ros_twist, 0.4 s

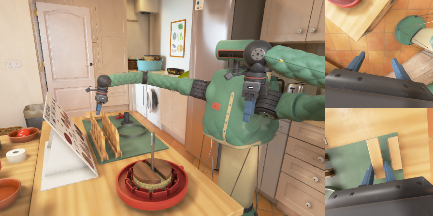R 706 -564 73, 25 -5 -97, -18 -98 0, 27. L 493 339 262, 0 0 -100, -94 -34 0, 76. Base. Camera 1151 674 476, -60 -75 -28, -79 62 2

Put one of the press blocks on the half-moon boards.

right_twist: {linear: {x: 0.005, y: 0.047, z: 0.225}, angular: {x: 0.00, y: 0.00, z: 0.00}}
right_gripper: {position: 0.000}
left_twist: {linear: {x: 0.000, y: 0.000, z: 0.000}, angular: {x: 0.00, y: 0.00, z: 0.00}}
left_gripper: {position: 0.076}
cmd_vel: {linear: {x: 0.000, y: 0.000}, angular: {z: 0.000}}
